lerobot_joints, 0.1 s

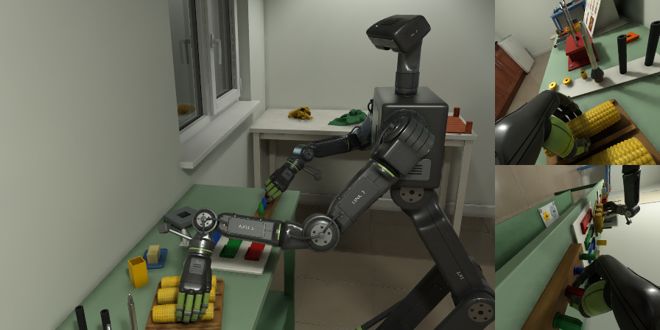R joints 9 53 -32 114 59 -36 -67, 459 -205 54, 66 -5 -75, 8 100 1, 3, tips 15 34 124, 17 60 125, 6 44 72, -10 40 64, -21 39 57. L joints 40 20 -9 59 -18 -91 100, 580 460 40, 22 5 -97, 20 -98 0, 39, tips 15 -20 124, 21 -74 125, 4 -74 125, -13 -74 122, -28 -72 109. Torso joints 463. Base. Camera 231 1324 743, 19 -92 -34, -98 -19 -3
{"right_j1.pos": 9.4, "right_j2.pos": 53.2, "right_j3.pos": -31.6, "right_j4.pos": 113.5, "right_j5.pos": 58.8, "right_j6.pos": -35.7, "right_j7.pos": -67.4, "right_grip.pos": 3, "right_thumb_x.pos": 15.5, "right_thumb_y.pos": 34.4, "right_thumb_z.pos": 124.2, "right_index_x.pos": 16.5, "right_index_y.pos": 60.2, "right_index_z.pos": 125.4, "right_middle_x.pos": 6.3, "right_middle_y.pos": 43.6, "right_middle_z.pos": 71.7, "right_ring_x.pos": -9.8, "right_ring_y.pos": 39.9, "right_ring_z.pos": 63.9, "right_little_x.pos": -20.9, "right_little_y.pos": 39.1, "right_little_z.pos": 57.5, "left_j1.pos": 40.3, "left_j2.pos": 19.7, "left_j3.pos": -8.8, "left_j4.pos": 58.7, "left_j5.pos": -17.6, "left_j6.pos": -90.9, "left_j7.pos": 99.7, "left_grip.pos": 40, "left_thumb_x.pos": 15.3, "left_thumb_y.pos": -20.4, "left_thumb_z.pos": 124.4, "left_index_x.pos": 21.2, "left_index_y.pos": -73.9, "left_index_z.pos": 125.3, "left_middle_x.pos": 4.0, "left_middle_y.pos": -74.3, "left_middle_z.pos": 125.2, "left_ring_x.pos": -12.6, "left_ring_y.pos": -73.7, "left_ring_z.pos": 121.9, "left_little_x.pos": -27.7, "left_little_y.pos": -71.6, "left_little_z.pos": 109.3, "t1.pos": 462.6, "forward.pos": 0.0, "left.pos": 0.0, "turn_left.pos": 0.0}

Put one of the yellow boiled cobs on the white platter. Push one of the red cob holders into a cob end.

{"right_j1.pos": 9.3, "right_j2.pos": 53.5, "right_j3.pos": -31.3, "right_j4.pos": 114.0, "right_j5.pos": 58.7, "right_j6.pos": -36.0, "right_j7.pos": -66.9, "right_grip.pos": 0, "right_thumb_x.pos": 18.4, "right_thumb_y.pos": 61.2, "right_thumb_z.pos": 112.7, "right_index_x.pos": 20.5, "right_index_y.pos": 34.1, "right_index_z.pos": 112.8, "right_middle_x.pos": 6.3, "right_middle_y.pos": 43.6, "right_middle_z.pos": 69.4, "right_ring_x.pos": -9.8, "right_ring_y.pos": 39.9, "right_ring_z.pos": 60.9, "right_little_x.pos": -20.4, "right_little_y.pos": 40.1, "right_little_z.pos": 55.3, "left_j1.pos": 40.5, "left_j2.pos": 19.8, "left_j3.pos": -8.7, "left_j4.pos": 59.3, "left_j5.pos": -17.6, "left_j6.pos": -91.6, "left_j7.pos": 99.3, "left_grip.pos": 24, "left_thumb_x.pos": 16.9, "left_thumb_y.pos": -48.9, "left_thumb_z.pos": 115.6, "left_index_x.pos": 20.2, "left_index_y.pos": -58.9, "left_index_z.pos": 122.3, "left_middle_x.pos": 4.1, "left_middle_y.pos": -67.7, "left_middle_z.pos": 123.1, "left_ring_x.pos": -12.6, "left_ring_y.pos": -68.7, "left_ring_z.pos": 120.9, "left_little_x.pos": -27.6, "left_little_y.pos": -71.0, "left_little_z.pos": 109.3, "t1.pos": 462.7, "forward.pos": 0.0, "left.pos": 0.2, "turn_left.pos": 0.0}
